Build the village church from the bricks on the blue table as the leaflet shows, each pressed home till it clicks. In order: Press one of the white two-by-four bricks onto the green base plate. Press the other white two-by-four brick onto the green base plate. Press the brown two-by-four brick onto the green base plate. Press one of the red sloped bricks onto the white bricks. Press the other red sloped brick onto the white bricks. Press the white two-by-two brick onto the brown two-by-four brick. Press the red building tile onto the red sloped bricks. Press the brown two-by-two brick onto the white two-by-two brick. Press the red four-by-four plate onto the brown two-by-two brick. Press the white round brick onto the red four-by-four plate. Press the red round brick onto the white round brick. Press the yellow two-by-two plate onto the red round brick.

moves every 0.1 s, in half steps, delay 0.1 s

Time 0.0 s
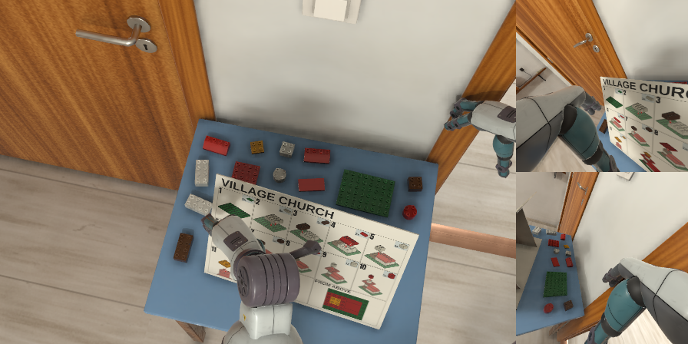C567 R605794389500600500437500578119t521486652i530630654m506630655e711788422 L483802334501600499563499423119t522514652i530370654m506370654e499811218

hold
R500494500e492510499 L500492500
R500478500e479518495 L500476500e503490508
R502460499e471514491 L502458499e507480512
R502448499e469504488 L502448499e508472514
R500448500e470496490 L500446500e507466512
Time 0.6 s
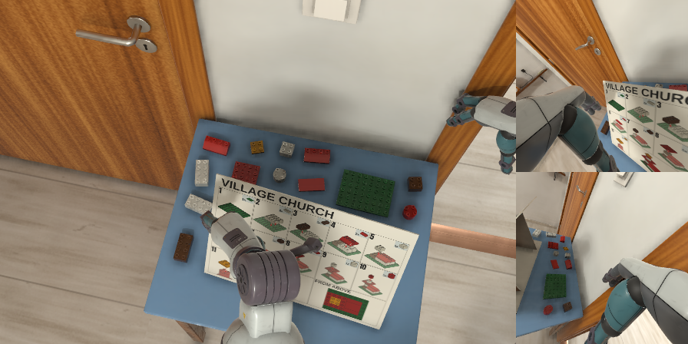C567 R605787389500600500437500578119t521486652i530630654m506630655e706790421 L484794334500600500563500423119t522514652i530370654m506370654e500807221

R497454500e478486491 L498454501e506466511
R498466501e494476492 L498466501e508472507
R498482501e505478494 Le510486503
Re505492496
hold
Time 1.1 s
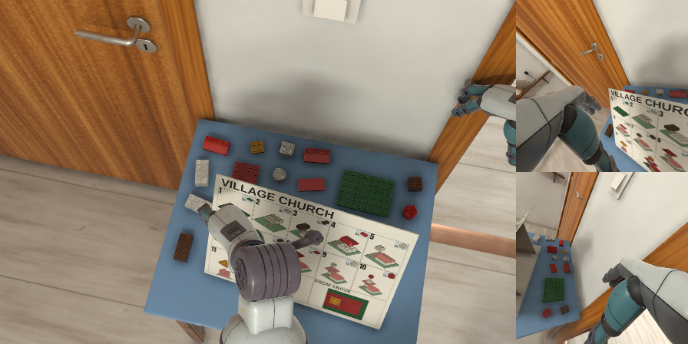C567 R605779389500600500437500578119t521486652i530630654m506630655e704786419 L483787334501600499563499423119t522514652i530370654m506370654e501801222

hold
hold
hold
E491510
E471531
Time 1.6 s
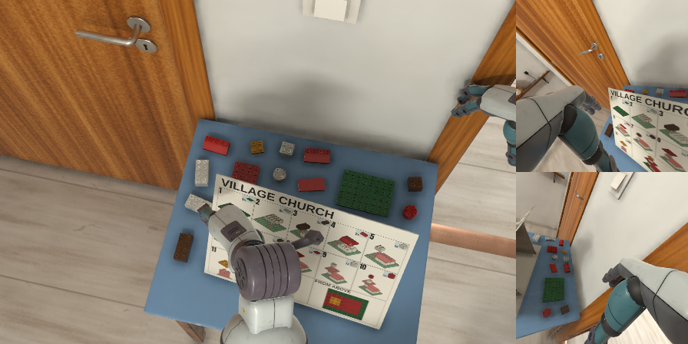C567 R605779389500600500437500578119t521486652i530630654m506630655e704786419 L483787334501600499563499423119t522514652i530370654m506370654e501801222

E450554
E441563
E454550
hold
hold
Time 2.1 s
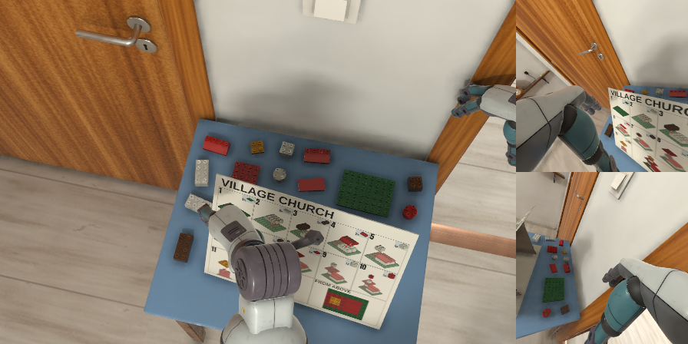C567 R605779389500600500437500578119t521486652i530630654m506630655e704786419 L483787334501600499563499423119t522514652i530370654m506370654e501801222

hold
hold
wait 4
B500503499
B501507497
B502510495
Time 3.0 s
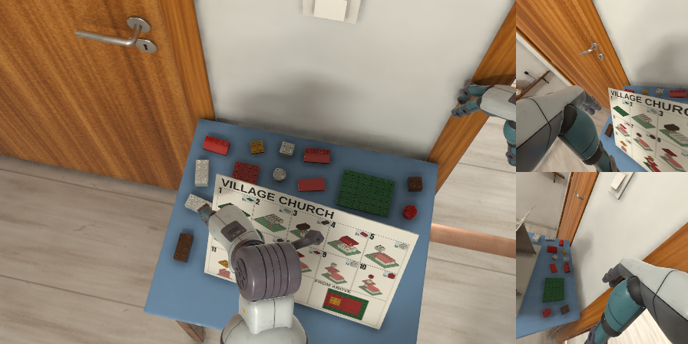C567 R605779389500600500437500578119t521486652i530630654m506630655e704786418 L483787334500600499563499423119t522514652i530370654m506370654e500801222

B502512494
B502515494
B502517492
B503520491
B503522490
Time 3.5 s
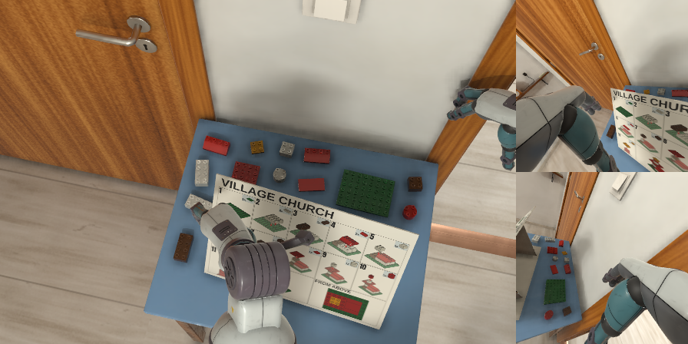C567 R601779387500600500439500579119t521486652i530630654m506630655e701786413 L479787334500600499561499421119t522514652i530370654m506370654e492801223

B504525489
B504527487
B504530486
B504531486
B505533485
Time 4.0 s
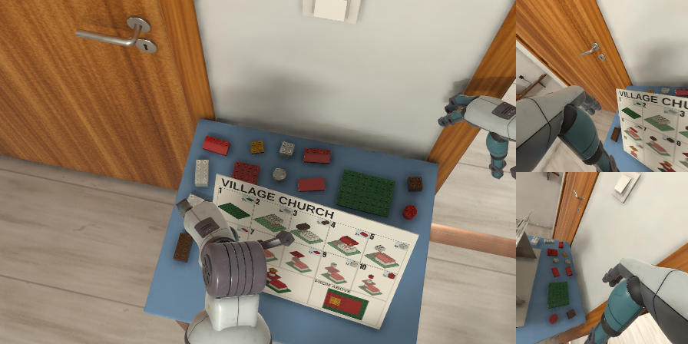C567 R595779382500600500443500582119t521486652i530630654m506630655e696786404 L471787335500600499558499418119t522514652i530370654m506370654e479801223

B506535484
B506537483
B506538483
B506539483
B506539482
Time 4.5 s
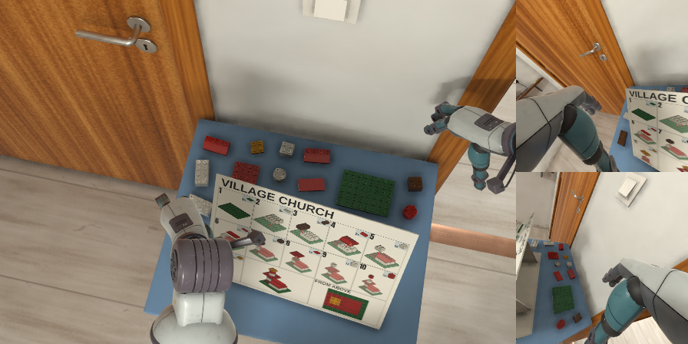C567 R587779377500600500447500585119t521486652i530630654m506630655e688786392 L459787337500600499553499415119t522514652i530370654m506370654e461801225

B506540481
B506541481
B506542481
B506542481
B507542481
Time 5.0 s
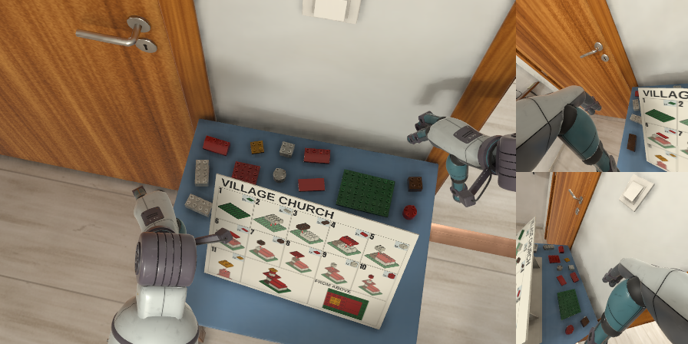C567 R577779371500600500453500588119t521486652i530630654m506630655e679786379 L447787340500600499547499412119t522514652i530370654m506370654e441801228

B507541481
B506541482
B506540482
B506540482
B506539482
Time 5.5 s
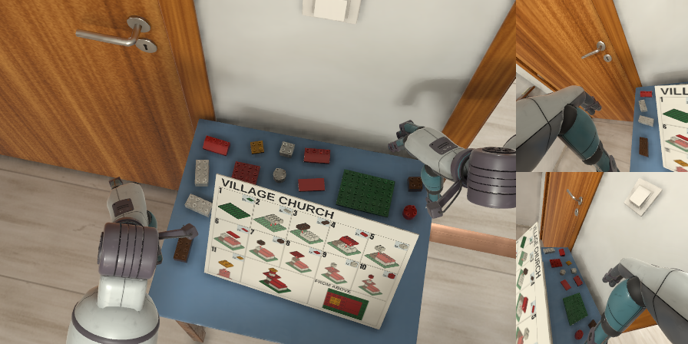C567 R566779366500600500459500591119t521486652i530630654m506630655e669786368 L435787344500600499541499409119t522514652i530370654m506370654e421801233

B506538483
B505536484
B505534484
B505532485
B505531486
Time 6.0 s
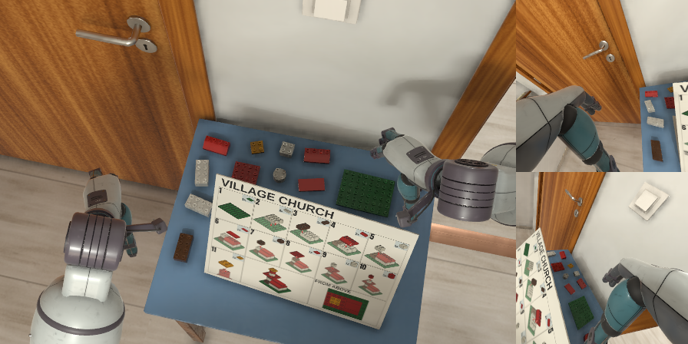C567 R557779363500600500465500594119t521486652i530630654m506630655e660786358 L424787349500600499535499407119t522514652i530370654m506370654e404801238

B504529487
B504527487
B504525489
B503522490
B503519491
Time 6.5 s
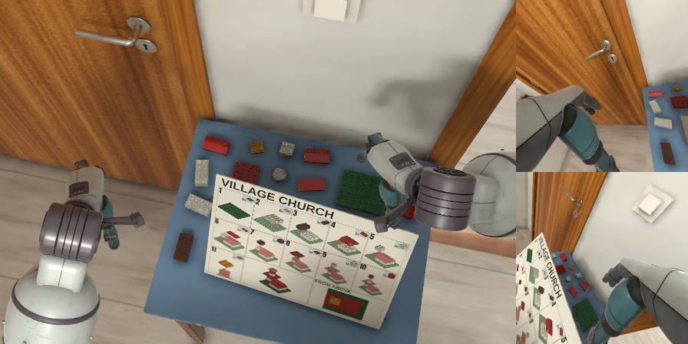C567 R549779360500600500469500595119t521486652i530630654m506630655e652786351 L416787352500600499531499405119t522514652i530370654m506370654e392801242

B502517492
B502514494
B501511495
B501508496
B501506497
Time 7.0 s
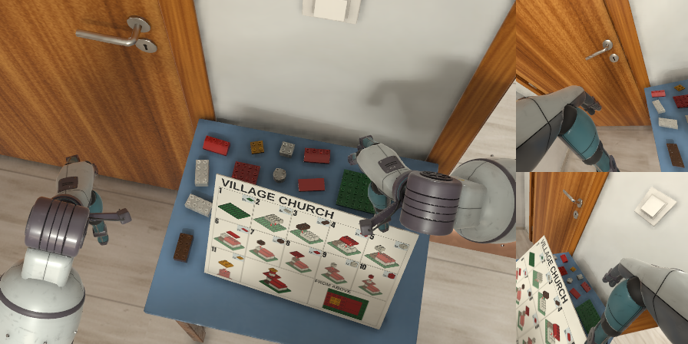C567 R545779359500600500472500596119t521486652i530630654m506630655e649786348 L412787354500600499529499404119t522514652i530370654m506370654e386801245

hold
hold
hold
hold
Li499500500m500503500
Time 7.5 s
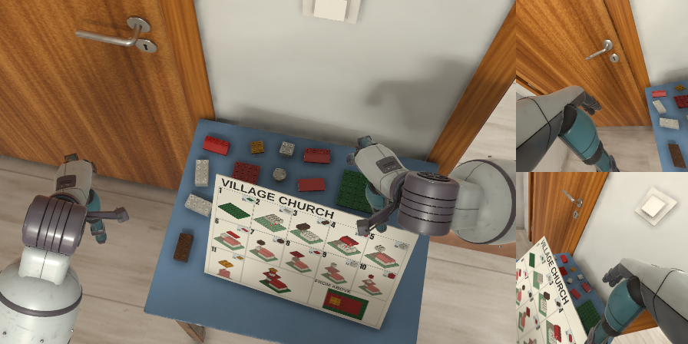C567 R545779359500600500472500596119t521486652i530630654m506630655e648786348 L412787355500600499529499404119t522514652i530370654m506370654e385801245

Li497500500m500524497
Li494500500m501557479
Li493500499m502567451
Lm502547445
Lm502519462
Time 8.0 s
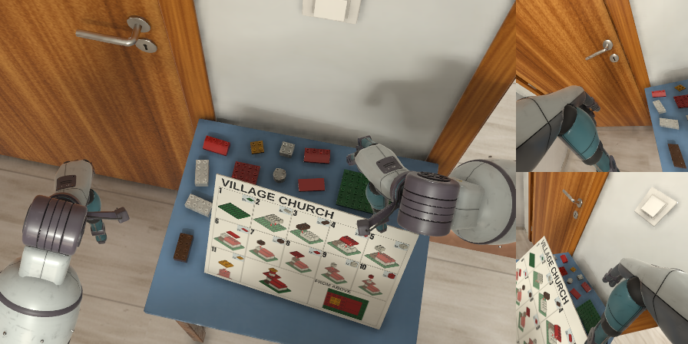C567 R545779359500600500472500596119t521486652i530630654m506630655e648786348 L412787355500600499529499404089t522514652i523373654m507437620e385801245

hold
Lm500501495
Lm500500498
Le490484491
Le478460477
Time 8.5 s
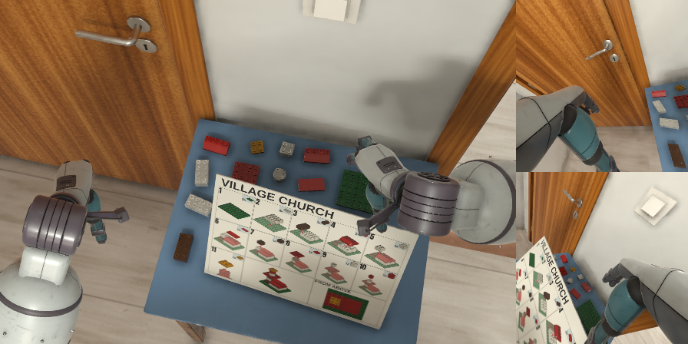C567 R545779359500600500472500596119t521486652i530630654m506630655e648786348 L412787355500600499529499404083t522514652i522374654m508446593e384800245

Le472446467
Le474442467
Le476444468
Le477444470
Le481446473
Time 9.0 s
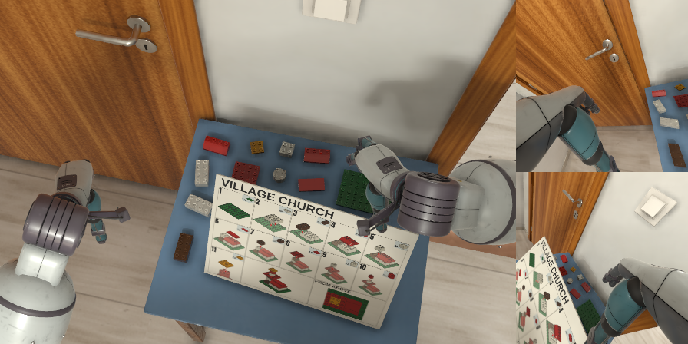C567 R545779359500600500472500596119t521486652i530630654m506630655e648786348 L412787355500600499529499404083t522514652i522374654m508446593e378786237

Le483450472
L500498500e487452480
Le488454478
Le491456483
Le491456481
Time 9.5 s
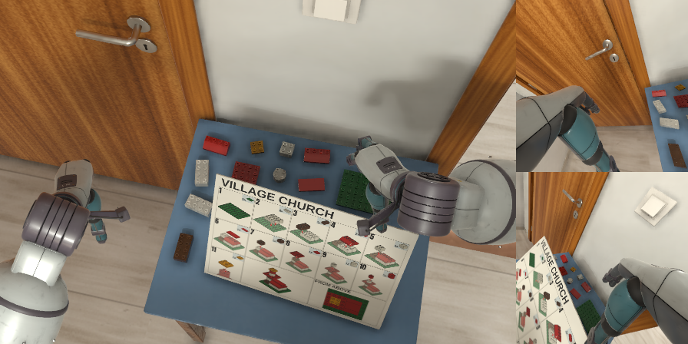C567 R545779359500600500472500596119t521486652i530630654m506630655e648786348 L412787355500600499529499404083t522514652i522374654m508446593e375773232

Le492458483
Le494460486
Le494464484
Le496464486
Le497464489
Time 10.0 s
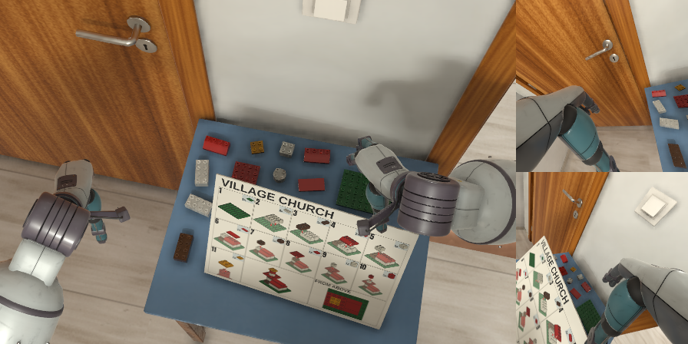C567 R545779359500600500472500596119t521486652i530630654m506630655e648786348 L412787355500600499529499404083t522514652i522374654m508446593e373763228

Le497468489
Le498468491
Le498470491
Le499468489
Le500472494
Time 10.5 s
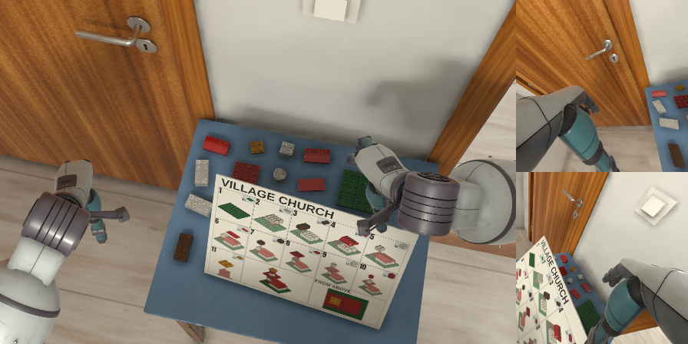C567 R545779359500600500472500596119t521486652i530630654m506630655e648786348 L412787355500600499529499404083t522514652i522374654m508446593e373755226

Le500470494
Le500472494
Re502494499 Le500468492
Le502470492
Le502470492
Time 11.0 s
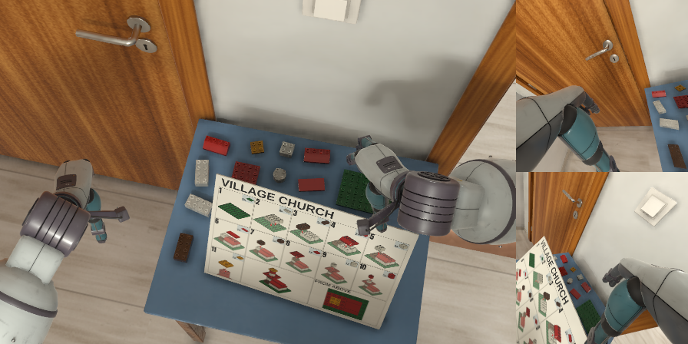C567 R545779359500600500472500596119t521486652i530630654m506630655e649785347 L412787355500600499529499404083t522514652i522374654m508446593e373747224

Le502468492
Le503474497
L502500501e503474497
Le504468495
Le504464493
